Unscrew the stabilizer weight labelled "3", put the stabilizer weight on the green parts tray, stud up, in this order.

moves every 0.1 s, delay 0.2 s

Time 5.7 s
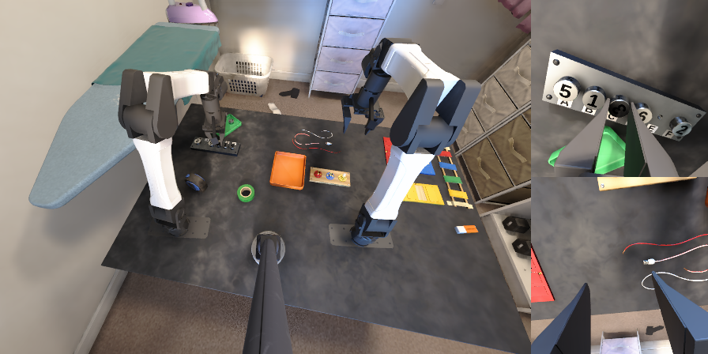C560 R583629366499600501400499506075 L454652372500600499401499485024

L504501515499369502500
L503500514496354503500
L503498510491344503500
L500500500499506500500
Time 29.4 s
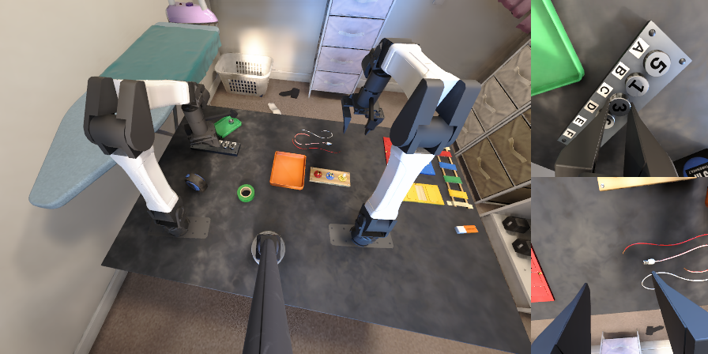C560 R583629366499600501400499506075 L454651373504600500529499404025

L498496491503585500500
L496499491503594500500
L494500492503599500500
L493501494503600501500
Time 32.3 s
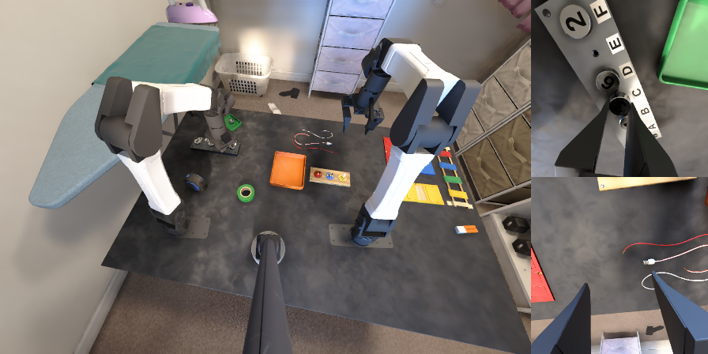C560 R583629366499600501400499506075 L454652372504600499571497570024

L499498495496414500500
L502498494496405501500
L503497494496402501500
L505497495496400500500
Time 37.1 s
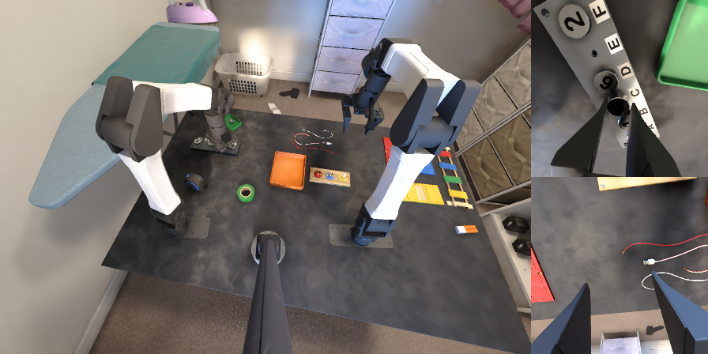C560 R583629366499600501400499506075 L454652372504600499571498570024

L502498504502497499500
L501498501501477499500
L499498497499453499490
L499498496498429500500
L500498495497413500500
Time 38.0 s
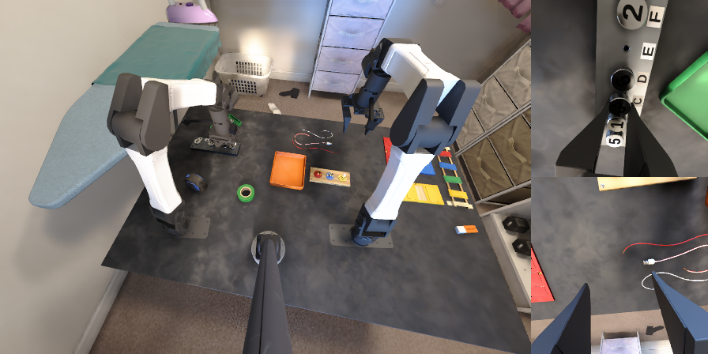C560 R583629366499600501400499506075 L454652372505600499515500599024

L508497499496399499500
L509498501496400499500
L510498503496400498500
L510498505496400498500
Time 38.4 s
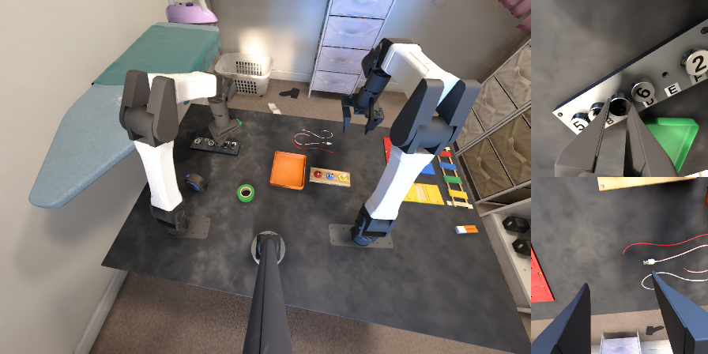C560 R583629366499600501400499506075 L454652373504600500432503573024

L510498507497400498500
L509499509497400497500
L508499510497400497500
L507499511497400497500
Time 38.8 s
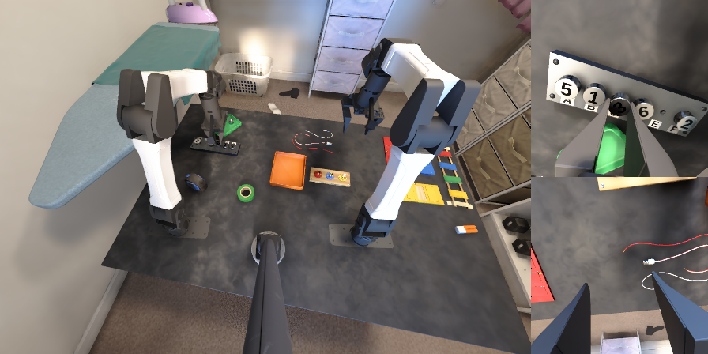C560 R583629366499600501400499506075 L453651373503600500400503492024

L505499511497400497500
L504498510497402497500
L503496507498411497500
L503495503498424497500
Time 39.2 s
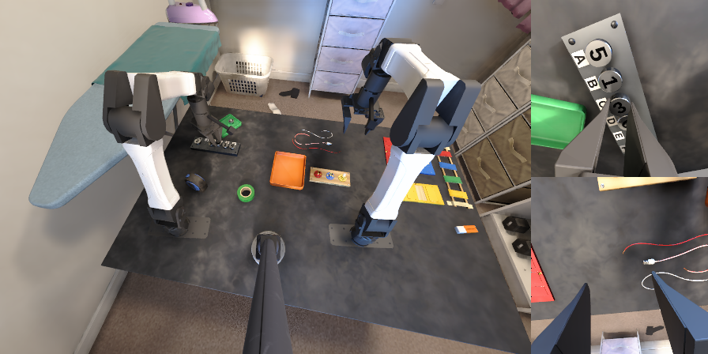C560 R583629366499600501400499506075 L453651373503600500444501417024

L503495503499445497500
L502495503500464498500
L502495503500480498500
hold
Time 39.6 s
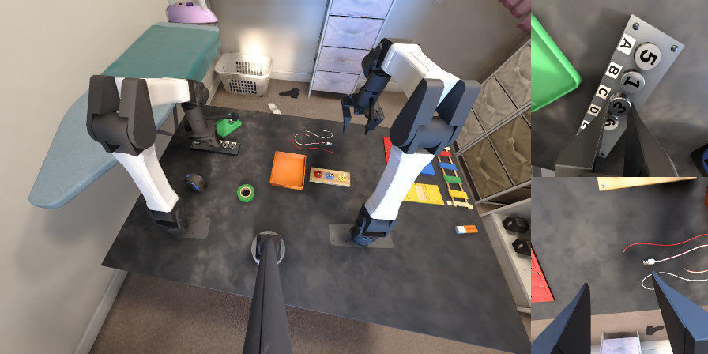C560 R583629366499600501400499506075 L454651373504600500515499401024

L502495502501499498518
L503494498502521498500
L502493494502546499500
L500495492502569499500
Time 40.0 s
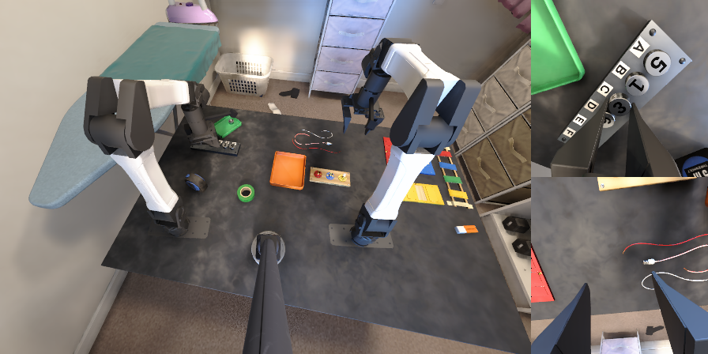C560 R583629366499600501400499506075 L454651373504600500529499404039

L498498491502585500500
L495499491503593500500
L494500492503597500500
L493500494503599500500
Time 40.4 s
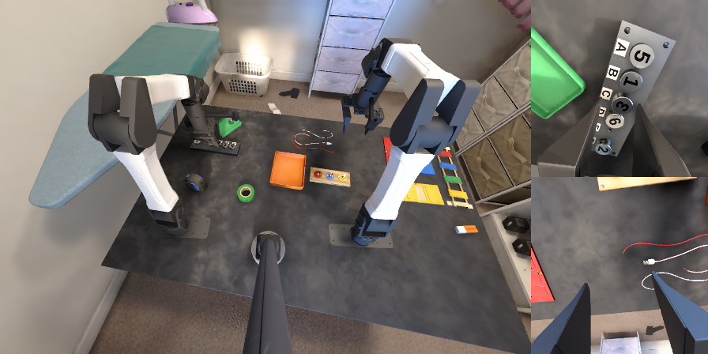C560 R583629366499600501400499506075 L454649374505600501486502401042

L493500496503600500500
L493500498504600501500
L493500499504600501500
L494501502504600501500
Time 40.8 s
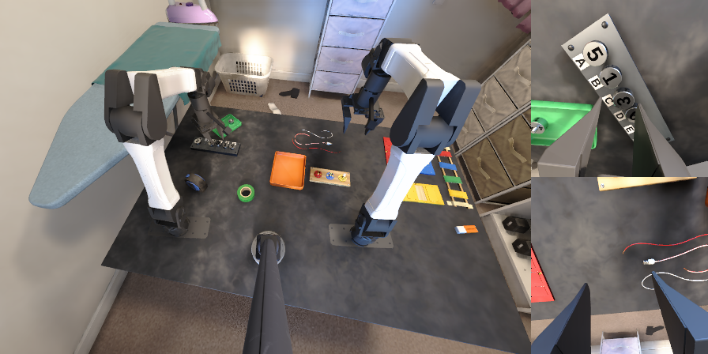C560 R583629366499600501400499506075 L454649374505600502415505447042

L495501504505600501500
L497502507505600502500
L499502508506600502500
L501503510507600501500
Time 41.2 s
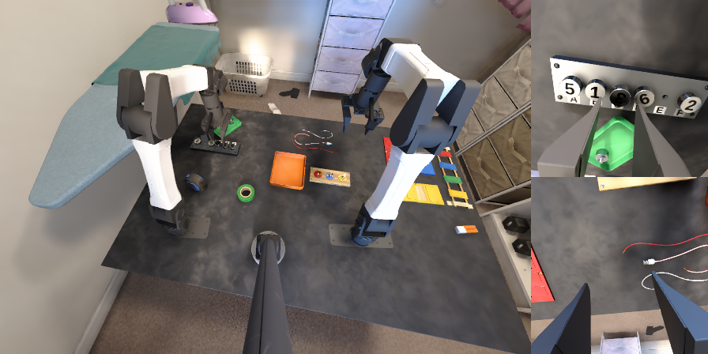C560 R583629366499600501400499506075 L454649374505600502406504533042

L502504512507600501500
L504505512507599501500
L505505510507598501500
L503503506506589500500
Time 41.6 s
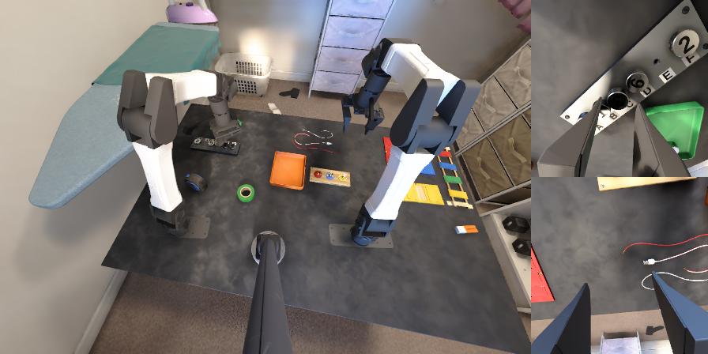C560 R583629366499600501400499506075 L454650373505600501467501595042

L502502502505577500500
L502501502504556500500
hold
hold
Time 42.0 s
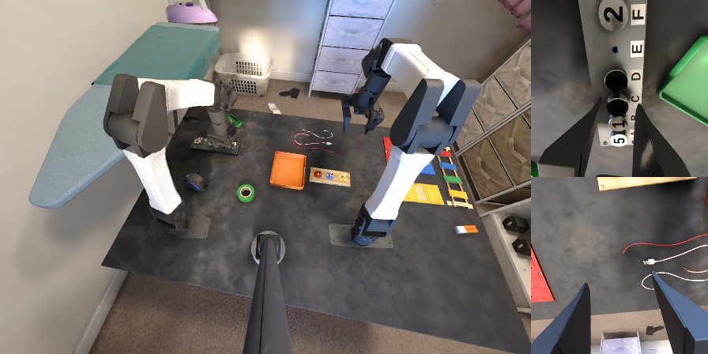C560 R583629366499600501400499506075 L453652373505600500547498588042

L503499505502511499500
L502498504
hold
L501498502501502499476
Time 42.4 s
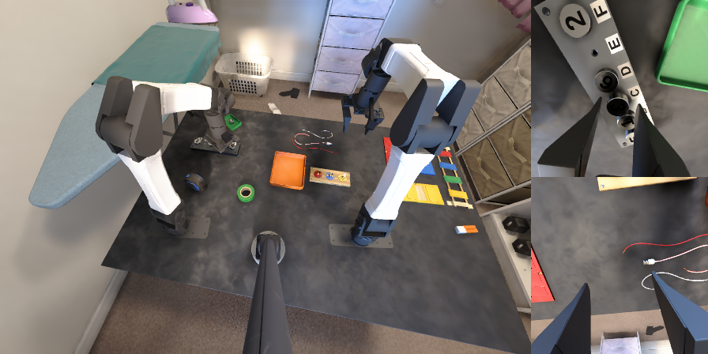C560 R583629366499600501400499506075 L454652373505600500570497571042

hold
hold
hold
L503499503502497499500
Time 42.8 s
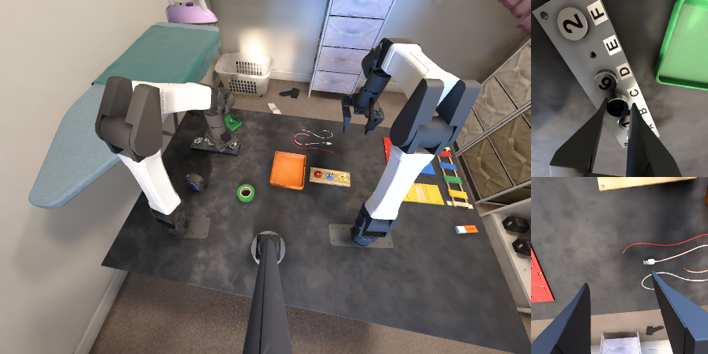C560 R583629366499600501400499506075 L453652373504600499572498570024

L501499500501477499500
L499498497499453499490
L499498496497430500500
L500498495496414500500
L503498495496406500500
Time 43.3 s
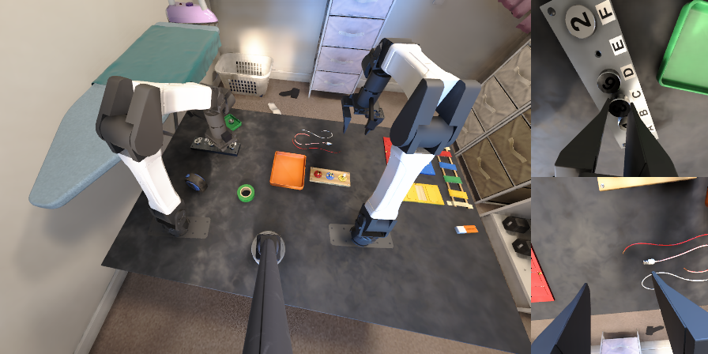C560 R583629366499600501400499506075 L454652372504600499564498577024

L505498495497402500500
L506498496497401500500
L508498498496400500500
L509498500496399499500
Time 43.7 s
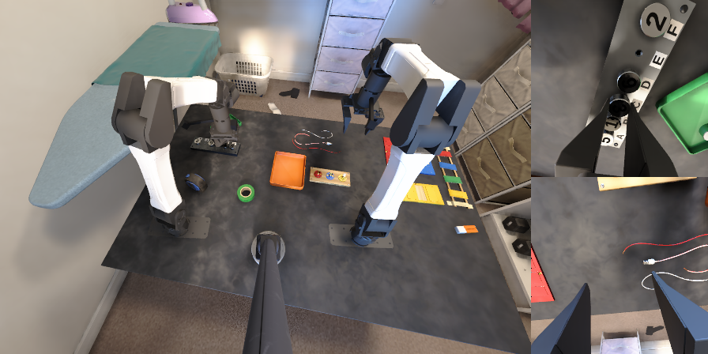C560 R583629366499600501400499506075 L453652373504600499492501600024

L510498502496399499500
L510498504497400498500
L510499507497400498500
L510499509497400498500
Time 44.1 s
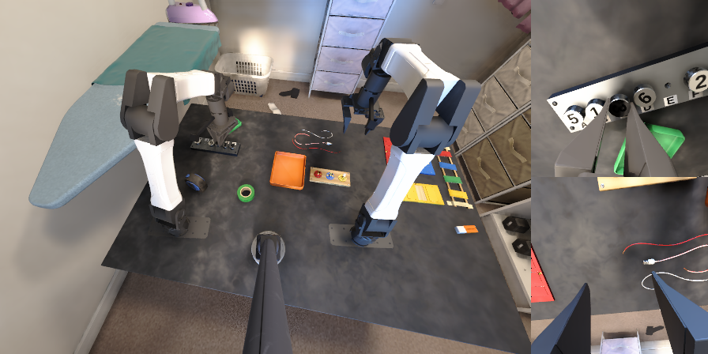C560 R583629366499600501400499506075 L453652373504600500417504556024

L509499510498400498500
L508500512498400498500
L506500513498400498500
L504499513498400498500
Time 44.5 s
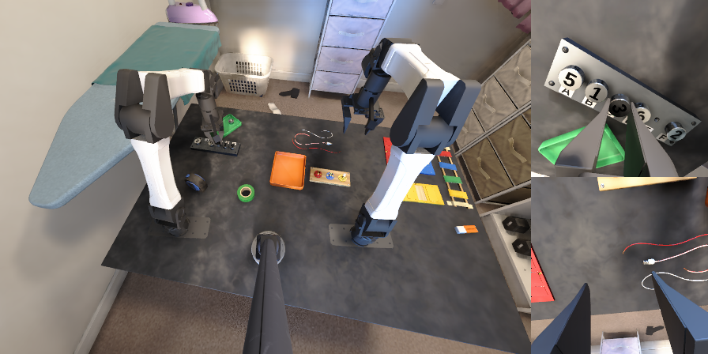C560 R583629366499600501400499506075 L454651373504600499404503471024

L503498512498401498500
L502497508498410498500
L502496504498423498500
L502496504499444498500
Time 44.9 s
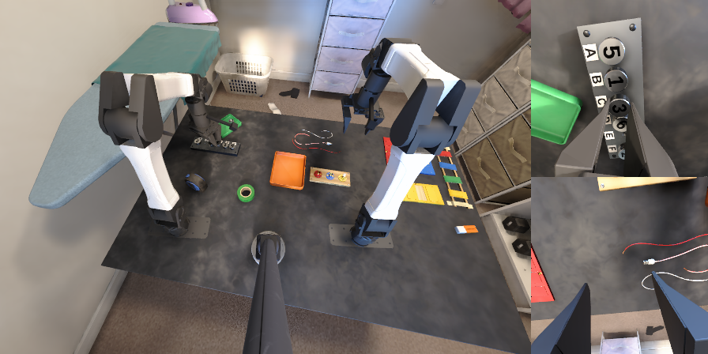C560 R583629366499600501400499506075 L454651373504600499463501407024

L501496504
hold
hold
L501494498502515499517
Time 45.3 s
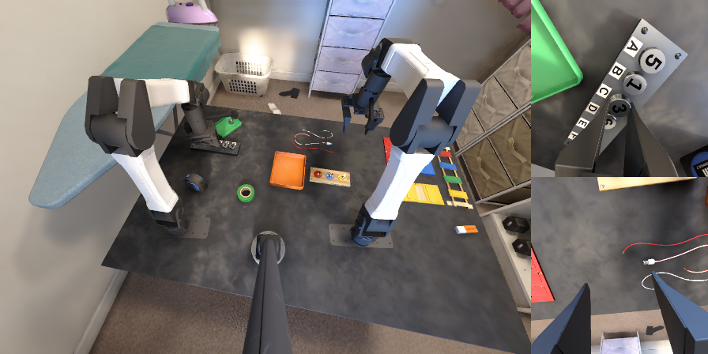C560 R583629366499600501400499506075 L454651373504600500523499403024

L501492495502539499500
L500492493503562499500
L498496492503578499500
L496499491502586500500
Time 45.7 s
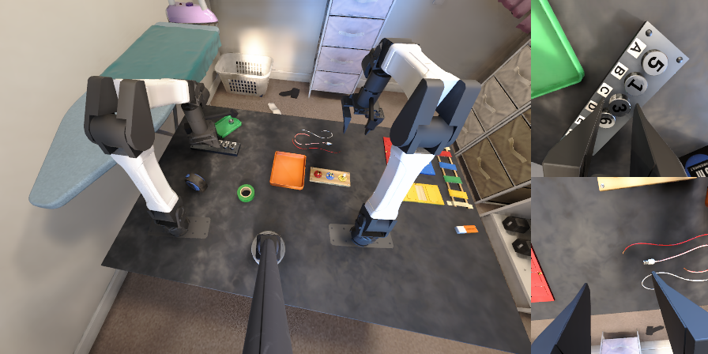C560 R583629366499600501400499506075 L454650373504600501521500402041

L495500492503589500500
L495501494503589500500
L494502495503588500500
L494504498503588501500
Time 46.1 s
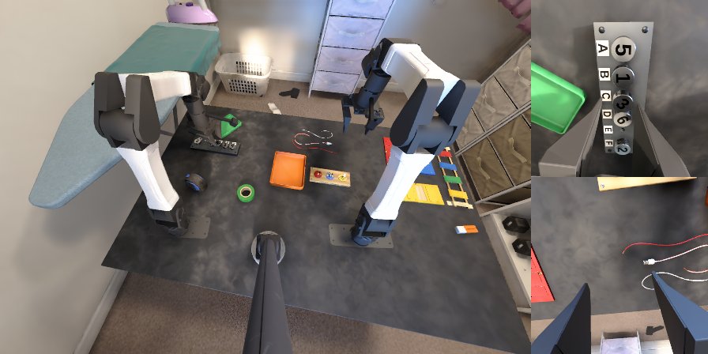C560 R583629366499600501400499506075 L454649374505600502454503411041

L494506500504588501500
L495507501504588501500
L496507502504586501500
L498506502503578501500
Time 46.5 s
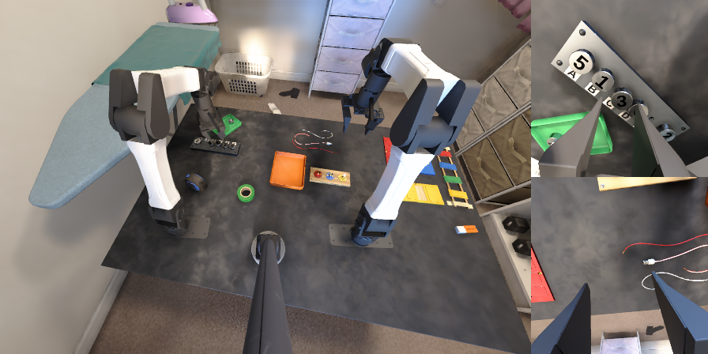C560 R583629366499600501400499506075 L454649374505600502405505470041

L501504501503566500500
L501503502502548500500
hold
L501502505
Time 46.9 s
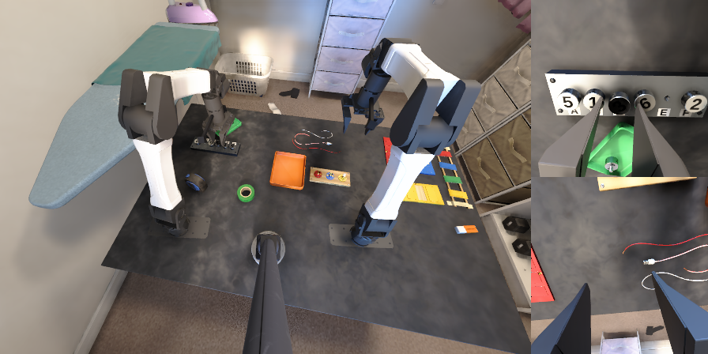C560 R583629366499600501400499506075 L454651373505600500409504542041

hold
L501502505
L501502505502504499474
hold
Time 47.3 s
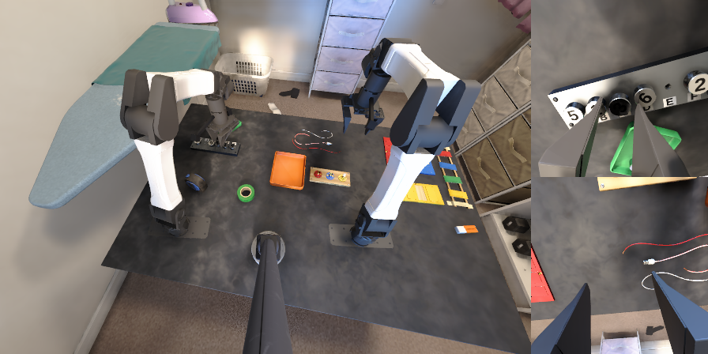C560 R583629366499600501400499506075 L454651372504600499422504562041

hold
hold
L502502504502495499500
L504502503501477499500
L507501502500456499500
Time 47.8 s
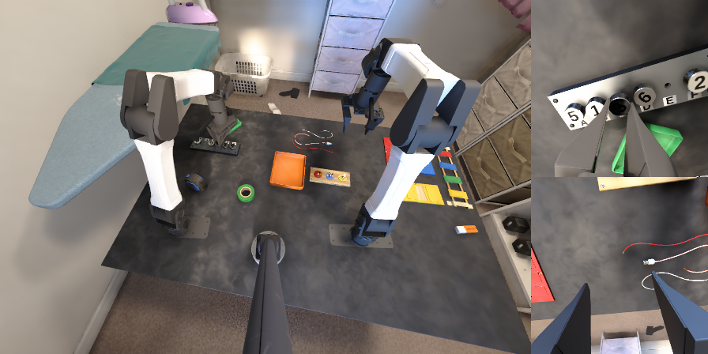C560 R583629366499600501400499506075 L454651372504600499423504563024

L509501503499435499500
L509501505498421499500
L509501507497414498500
L508501508497411498500
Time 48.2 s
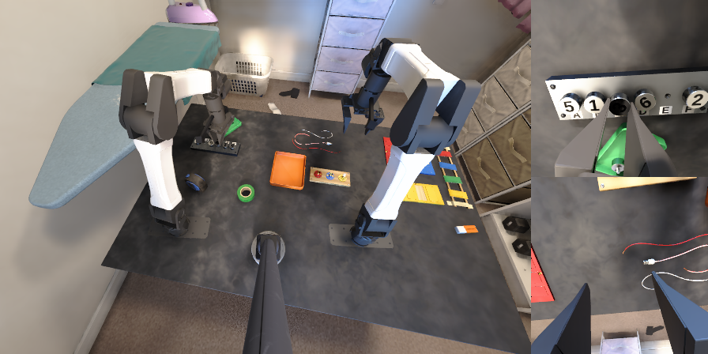C560 R583629366499600501400499506075 L454651373504600500406504534024

L508502510498411498500
L507501511498411498500
L505501511498411498500
L503500512497410498500
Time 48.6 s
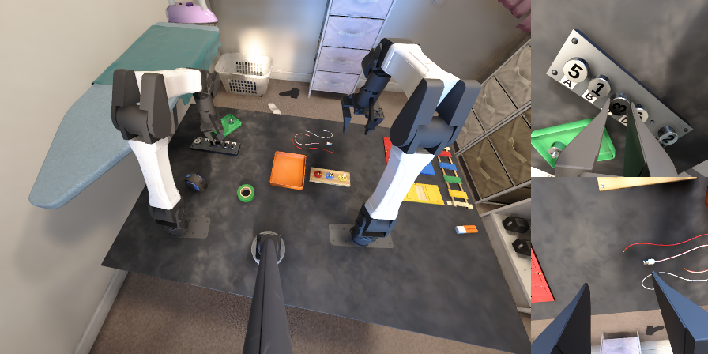C560 R583629366499600501400499506075 L454651373504600500409504458024

L501498511497410499500
L499497510497414499500
L499494506498423499500
L499493502499437500500
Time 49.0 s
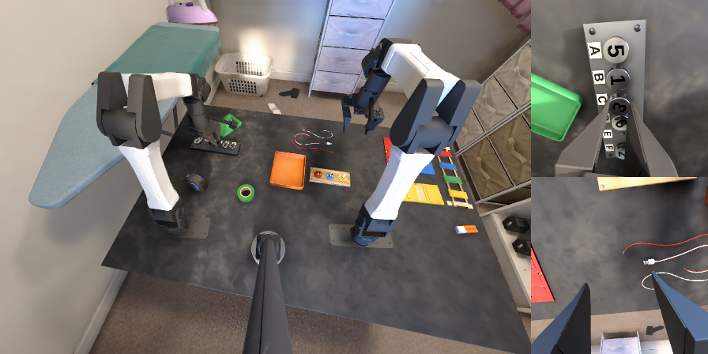C560 R583629366499600501400499506075 L454650373505600499467501406024

L499494502499456500500
L499496503
hold
hold
